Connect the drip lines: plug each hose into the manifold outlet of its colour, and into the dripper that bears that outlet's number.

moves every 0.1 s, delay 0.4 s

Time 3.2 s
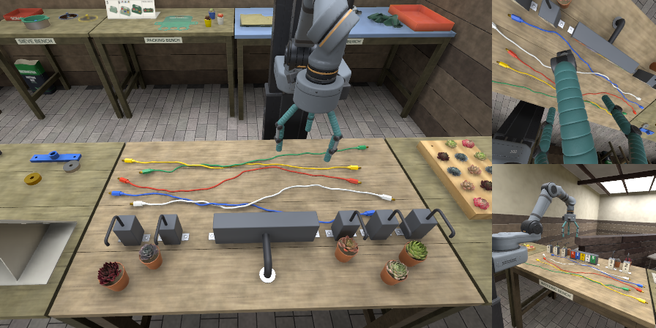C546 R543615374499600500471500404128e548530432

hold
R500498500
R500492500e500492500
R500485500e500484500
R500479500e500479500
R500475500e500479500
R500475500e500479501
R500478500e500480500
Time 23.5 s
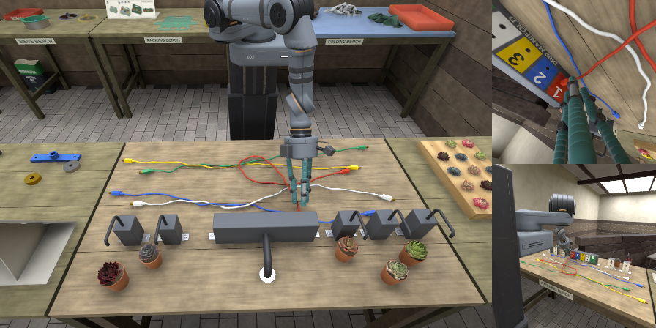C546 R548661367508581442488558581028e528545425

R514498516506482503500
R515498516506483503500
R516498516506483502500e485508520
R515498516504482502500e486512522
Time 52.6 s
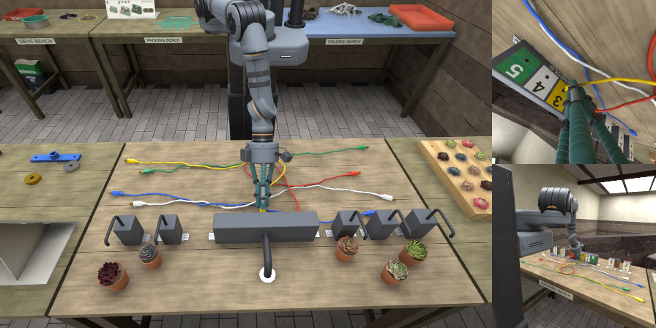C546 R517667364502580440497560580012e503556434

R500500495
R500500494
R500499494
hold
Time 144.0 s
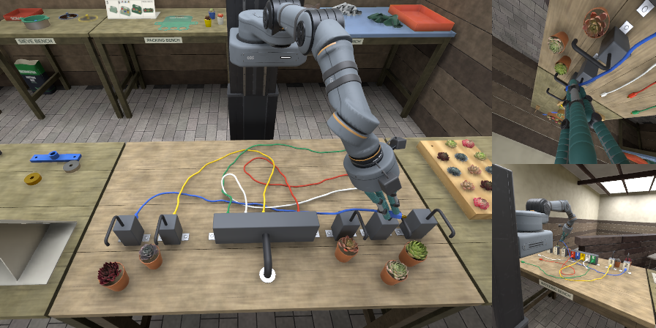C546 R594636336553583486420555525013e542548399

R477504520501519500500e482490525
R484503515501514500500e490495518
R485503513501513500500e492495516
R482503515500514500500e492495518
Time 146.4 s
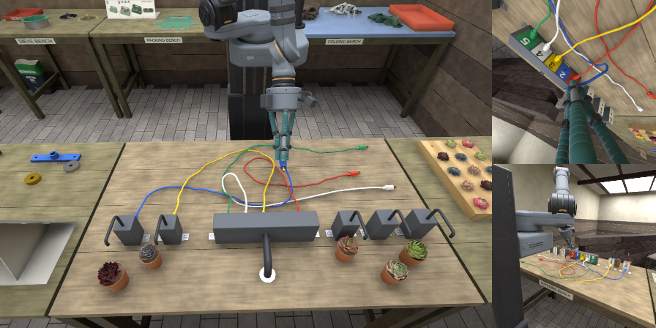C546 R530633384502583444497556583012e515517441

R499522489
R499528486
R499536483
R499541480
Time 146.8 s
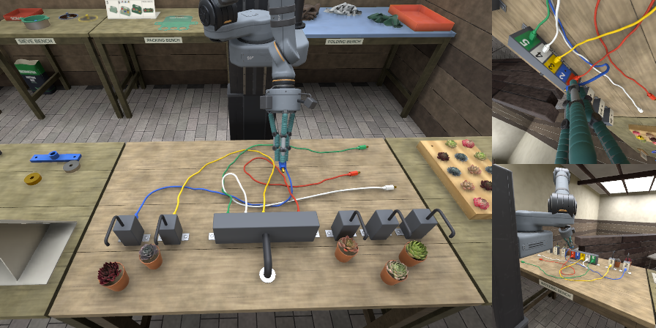C546 R530636383501583445497555583012e516519439

R500541478
R500538479
R500530482
R500523484
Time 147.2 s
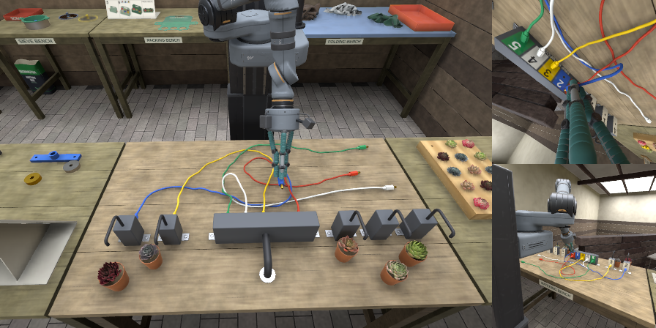C546 R530651376501583445497555583012e518534431

R500513487
R500506491e495508497
R500502495
R500500498500500500500
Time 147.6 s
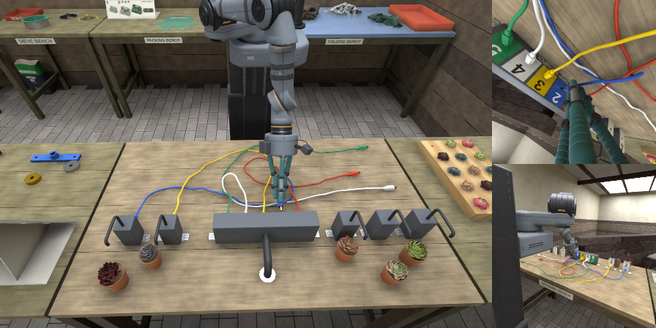C546 R531665367501583445497555583012e519547424

hold
hold
hold
R501500497500501500500
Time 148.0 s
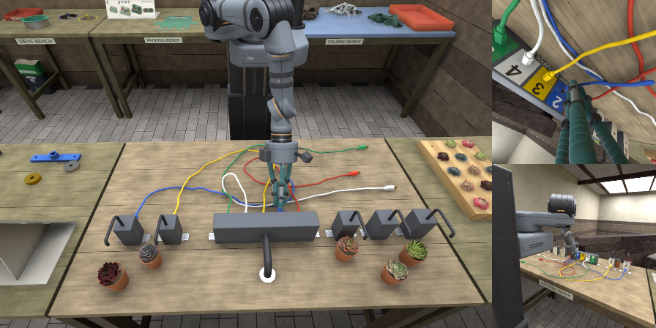C546 R531667365502583445497555583012e518550423

R501500493500502500500
R501500491
R501500492
R500499494
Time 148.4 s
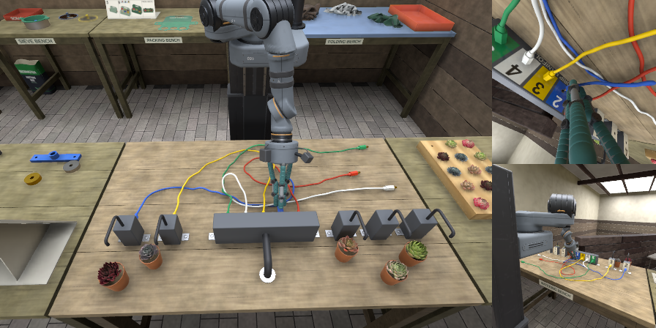C546 R531667364501583445498555583012e518550422

R499499494
hold
R500500495
hold
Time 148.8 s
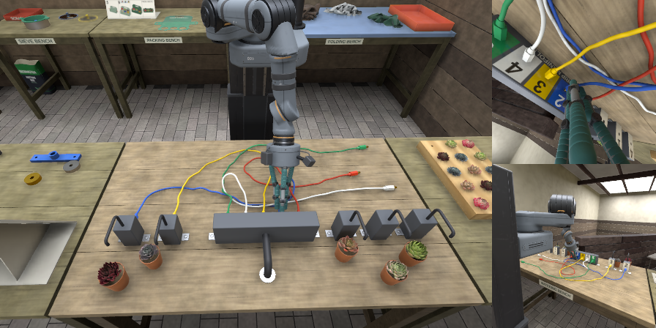C546 R531667361500584445499555584012e519550420

hold
R500500491
R499501487
R499501484
R499502482
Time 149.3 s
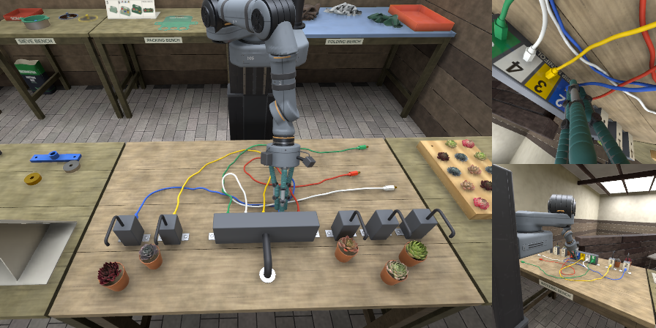C546 R531666361501584446499554584012e519550419

R499502480
R499502476
R499502473
R499502470
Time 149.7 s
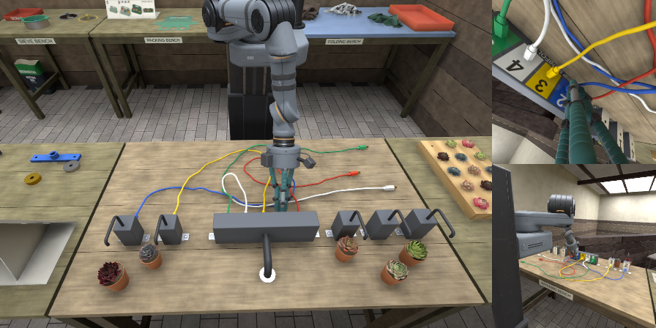C546 R531666360501584446498554584012e519550418

R499502473
R499501473
R499501473495502499500
hold
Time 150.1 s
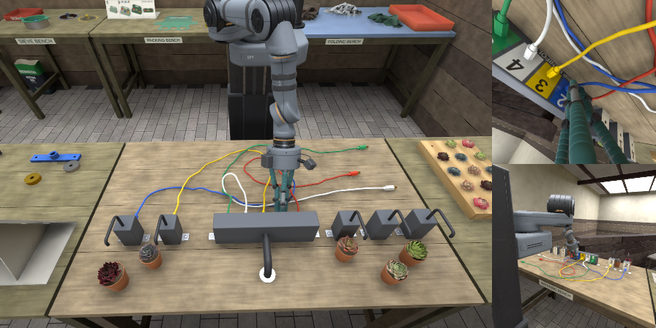C546 R531667358501585448497552585012e519550415

R499501474
R499501481
R500502489
R500502496
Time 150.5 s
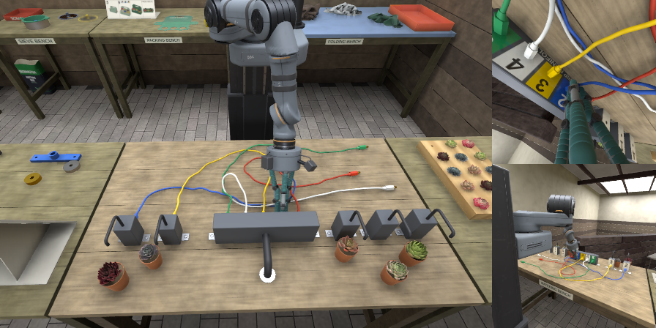C546 R531667358501586449497551586012e519550415

R500502501
R500502502
hold
hold
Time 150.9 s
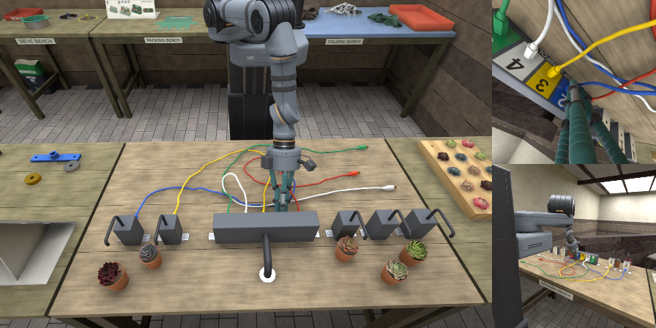C546 R531667358501584446498554584012e519550418

R500502502501500500516
hold
hold
hold
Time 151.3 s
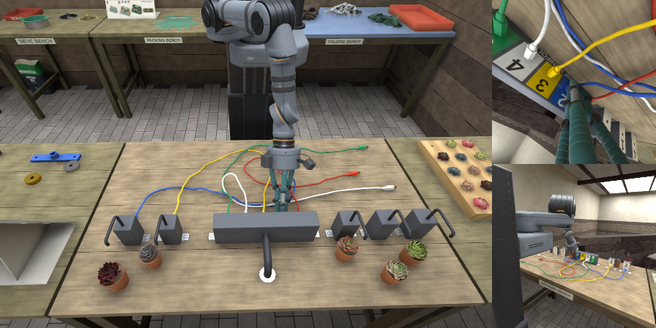C546 R531667358501583444499556583012e519551419

hold
hold
R500497501
R500492503
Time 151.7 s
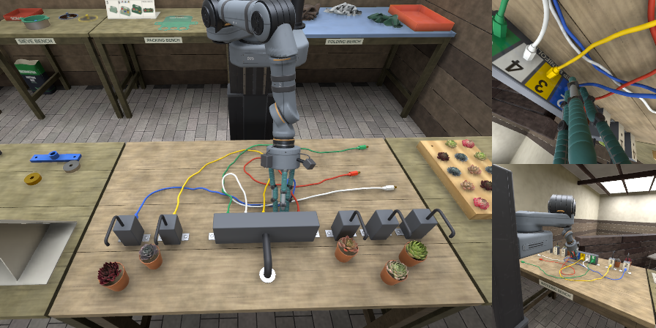C546 R531667359501584445499555584028e519551419

R500486506
R500480508
R501477509
R501477509
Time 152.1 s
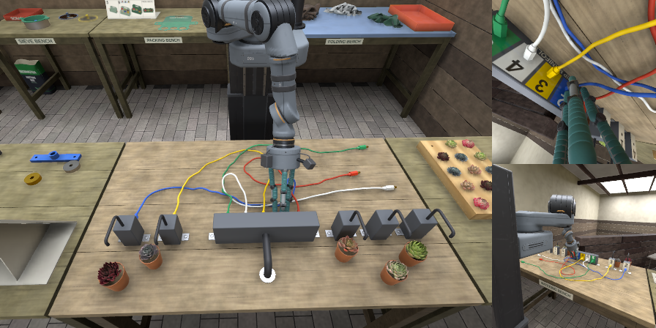C546 R531666359501584445499555584028e519549419

R500480508
R500485506
R500490504
hold
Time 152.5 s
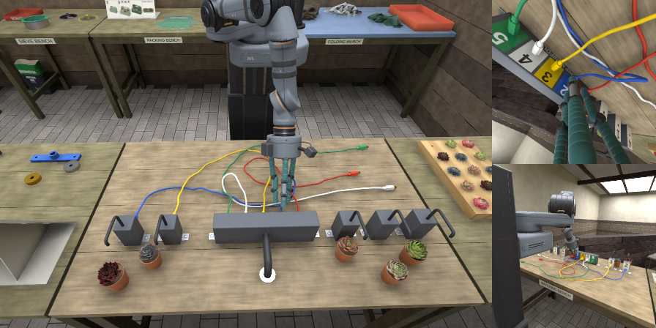C546 R531656363501583445499555583028e518540423

hold
hold
hold
hold
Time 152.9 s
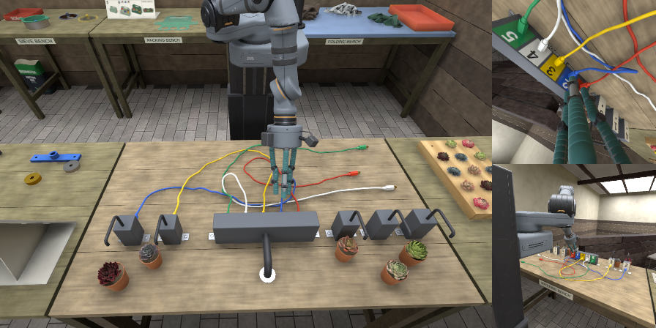C546 R531651365501584445499555584028e518535425

R501501502500502499500
R502503504501504497500
R502504507503507496500
R503506510504510494500
R505508513505513492500
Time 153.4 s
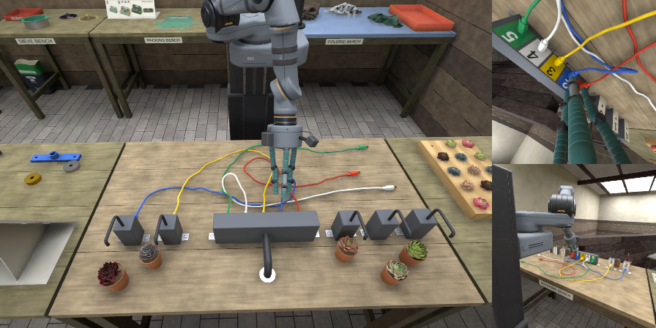C546 R531652365501584445499555584028e518535425

R507509517506516491500
R508510520507519490500
R510511523508522489500
R511512526509525487500e511499496
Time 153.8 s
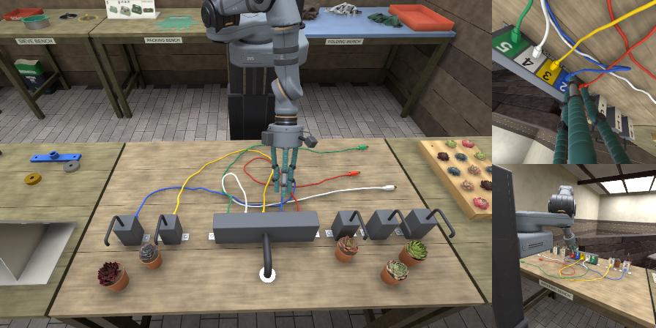C546 R532654369500586449514550585028e519535425

R513511528510528487500e513498495
R515511530511532487500e513499498
R518510532512534486500e512501497
R520509535513536486500
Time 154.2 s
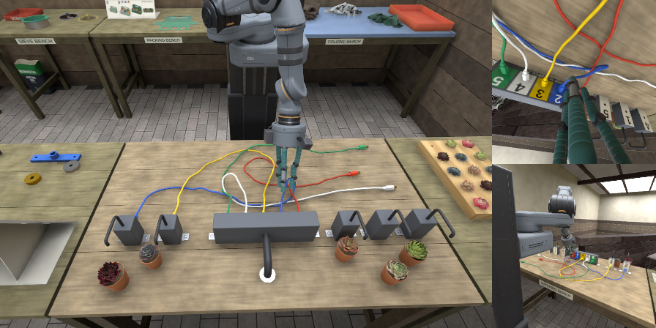C546 R536658378500591459546536581028e523535425

R522508536513539488500
R524507537514541489500
R527504536514543489500
R529503536515544489500
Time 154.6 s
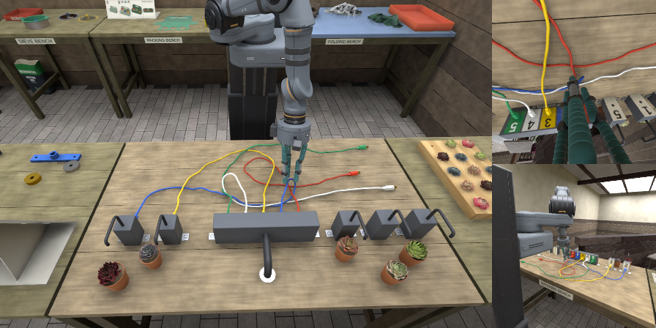C546 R542663392503597475585511552028e529535425

R530501535516545490500
R531499533517546492500e516499498
R534497531517546493500
R534496530517546494500
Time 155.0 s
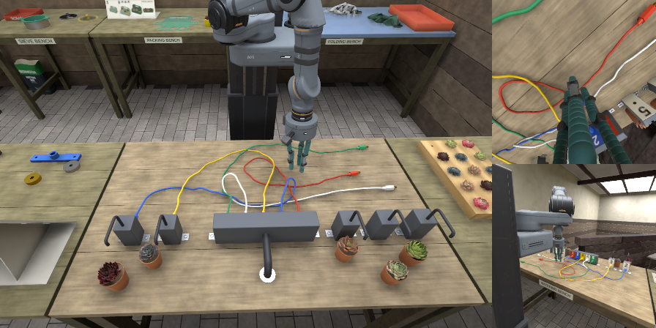C546 R553665408509599492599491492028e536535425

R534495527517546495500
R534494523518546496500e516499502
R534493519518544496500
R533492517518543496500
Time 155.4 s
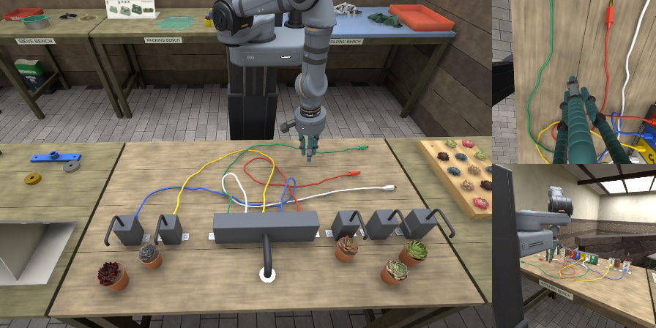C546 R566665423519598507569492428028e543534426

R532491514518541497500
R530492511517539497500
R528493509517537498500
R526492507516534498500e510501505
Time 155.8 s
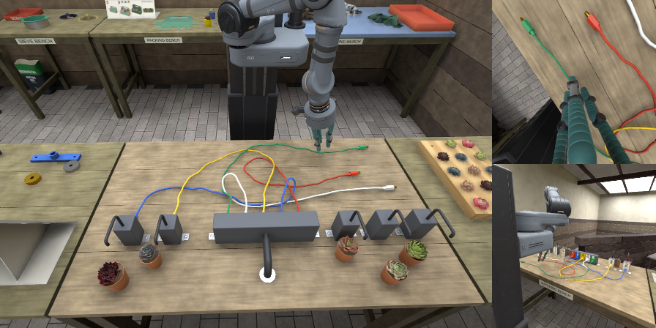C546 R580662433531594515508513401028e551534428

R524492504515532498500e508501506
R521493502513529497500e510501504
R519494502512526497500e511502503
R517494500512523498500e508501502
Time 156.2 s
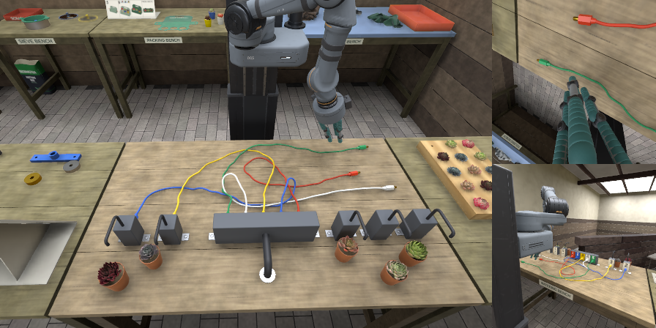C546 R593658439542589517454537419028e557534430

R514495500510520498500
R512496499508517498500
R510496500507514499500
R507497499505511499500
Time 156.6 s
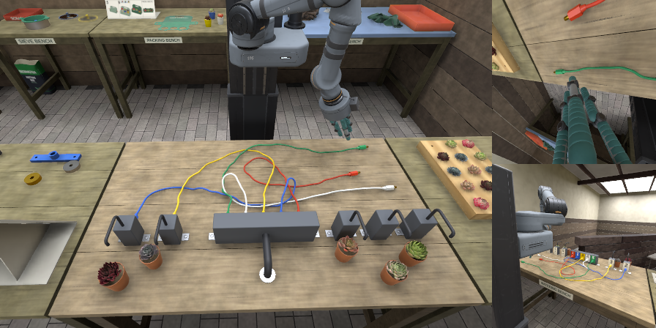C546 R602655440551585514428551454028e561534431

R505498499504508499500
R502499500502504499500
hold
R500500500500500500500
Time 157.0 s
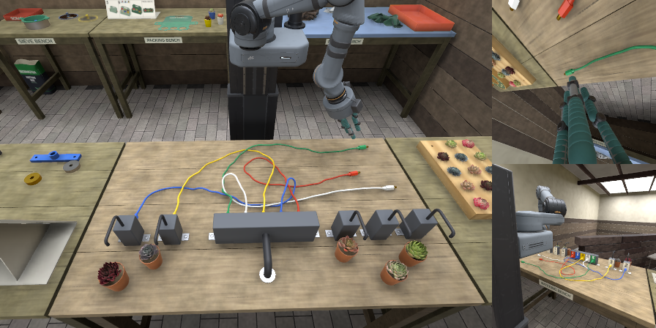C546 R607653440555583511420556479028e563533433

hold
hold
R503505500
R505511501
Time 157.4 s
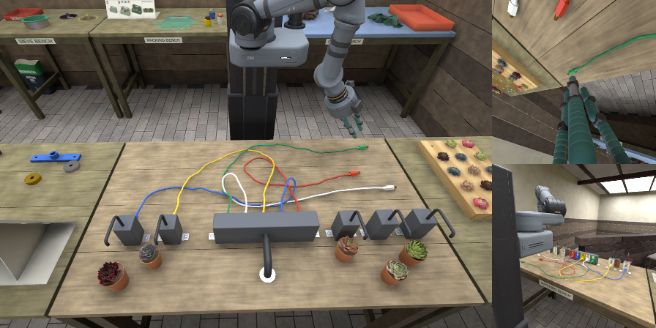C546 R608653440556582510419557486028e564533433

R508517502
R510520502
R510520501
R509517501
R506513501
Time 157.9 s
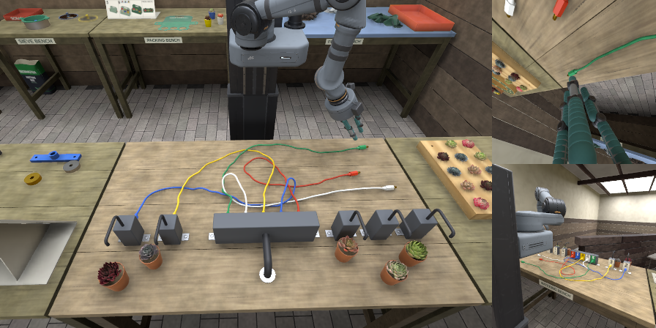C546 R610657440556582510419557486028e566538433

R504508500
R502504500
R500501500500499500500
R500500500
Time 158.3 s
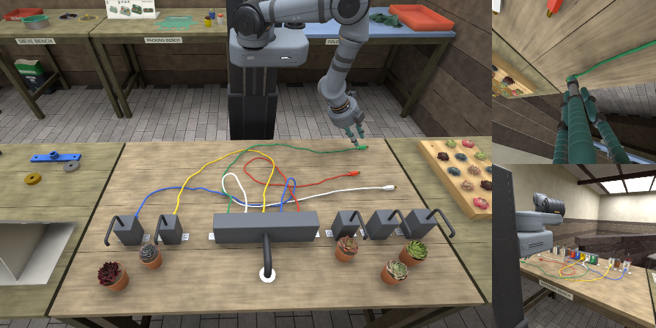C546 R614665441556582510419557485028e571545434

R500500500500500500500
R500500500
hold
hold
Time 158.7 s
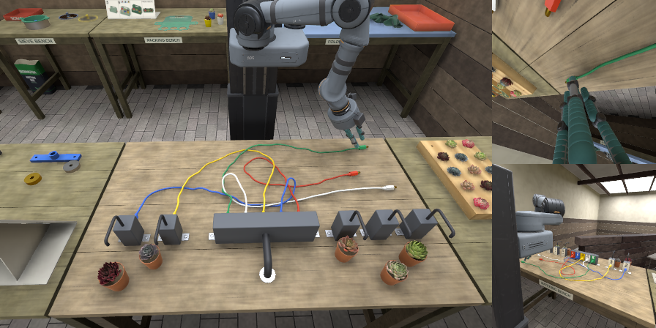C546 R614666441556582511420557485028e571546433

hold
R503507501500501500500
R506514501
R508517502500501500500
R509517502
R508513502500501500500
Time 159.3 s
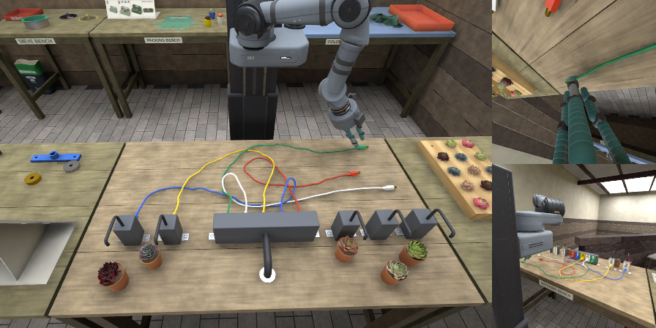C546 R614666441556582510419557485028e572547434

R505508500
R503503500
R500501500
hold
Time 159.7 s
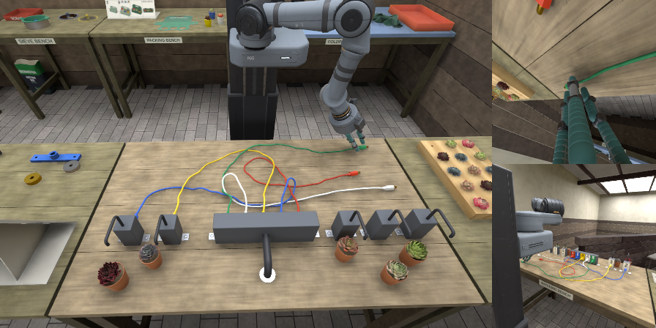C546 R618674442557582510419557486028e575554435

hold
R500501500500500500472
R500502500
hold
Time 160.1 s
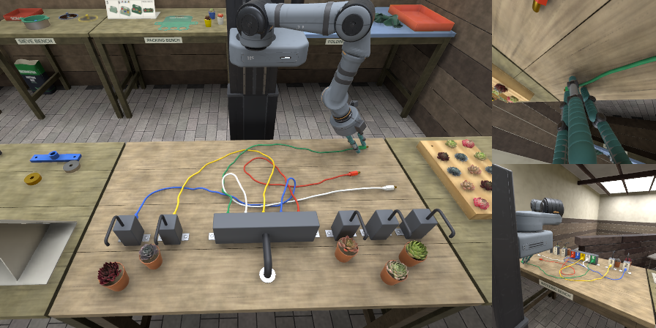C546 R619675442557582509419557487028e576555435

hold
hold
hold
hold
hold
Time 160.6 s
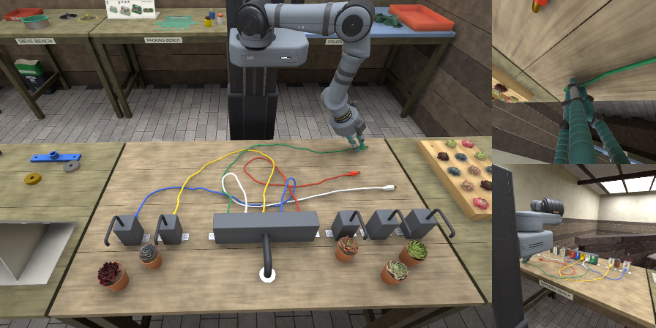C546 R619675442557582509419558487016e576555435

R500502500
hold
R500503500
hold
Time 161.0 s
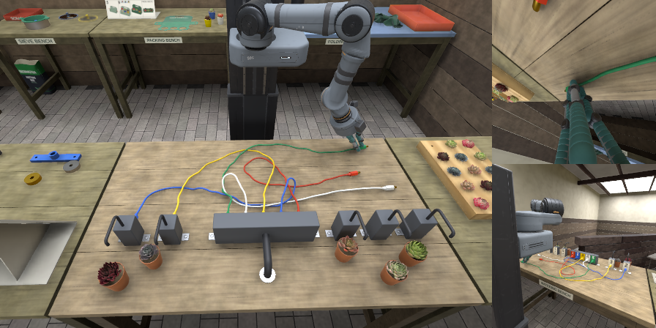C546 R619675442557582509420558487012e576555435

hold
R499495500
R499487500500501501500
R498476499500504500500
R496469496500508500500
R493467492500513500500
R491469487500518500500
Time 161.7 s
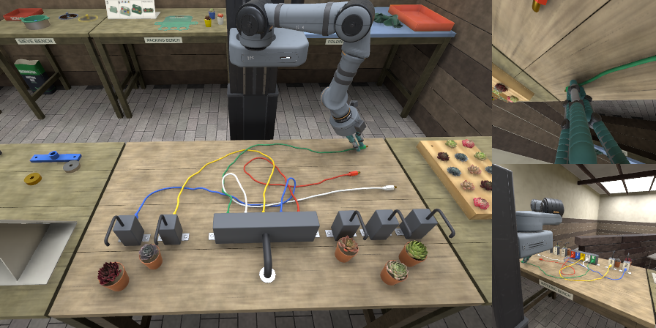C546 R619673442557582509419557487011e575553436

R488474482499519499500
R484479477499519500500
R481484473500519500500
R480489471500520500500
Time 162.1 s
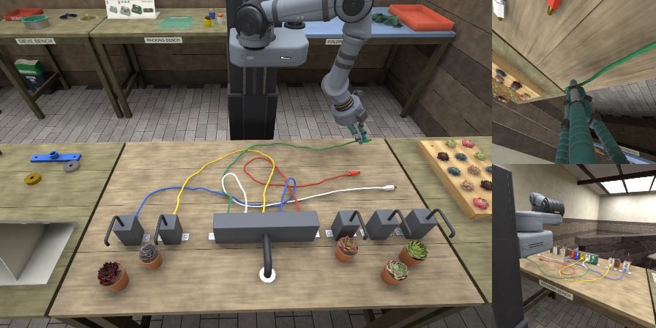C546 R616660439557582501418557499011e572539440

R480494470499520500500
R479497469499519500500
R479500469499519500500
R478502469499520500500
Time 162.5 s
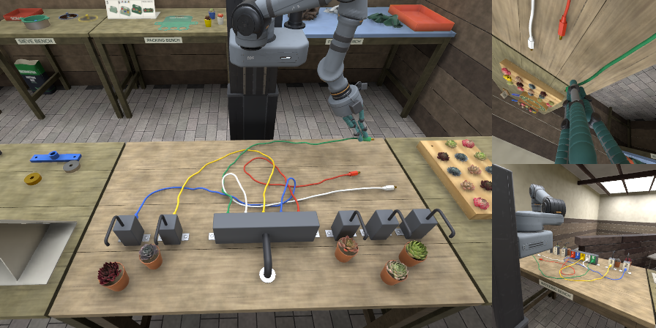C546 R610652429555582484422558523011e566532441

R479502470499520500500
R479502470499519500500
R478502470499519500500
R478503469500520500500
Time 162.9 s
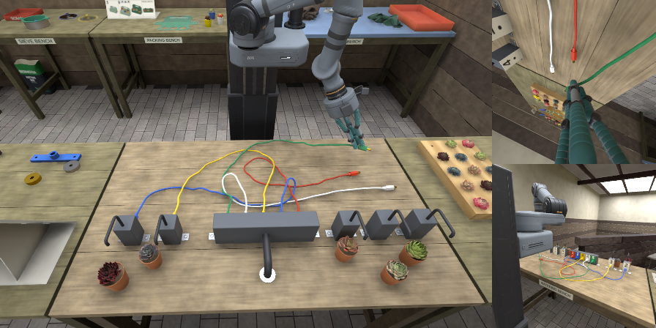C546 R601651415549581468432558544011e563532439

R479503469500520500500
R479504470499519500500
R480505471499519500500
R480506471499519500500
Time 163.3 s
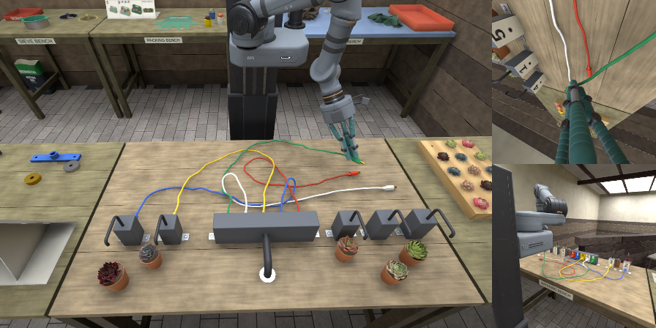C546 R592652402538581455447559561011e561533435

R481508470499519500500
R482511470499519500500
R487517473499519500500
R491522475499518500500
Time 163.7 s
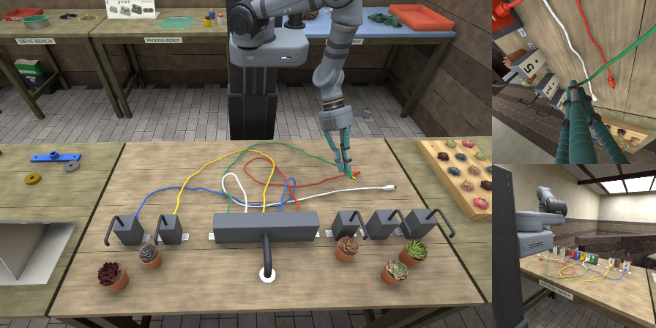C546 R584654388523581446468559574011e561536430

R496522478499512500500
R499519481499506500500
R499511484
R500504489
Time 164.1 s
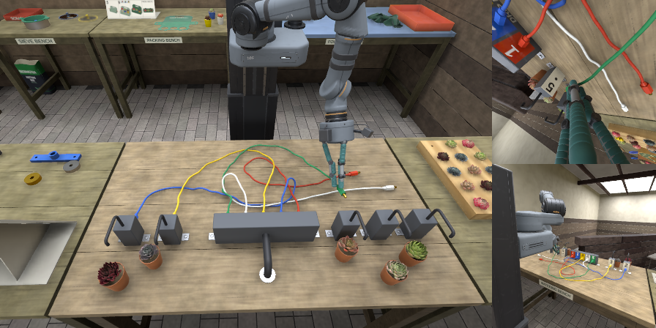C546 R577660375507580441490560580011e565544424

R501501494
R501500498
R501500499
hold
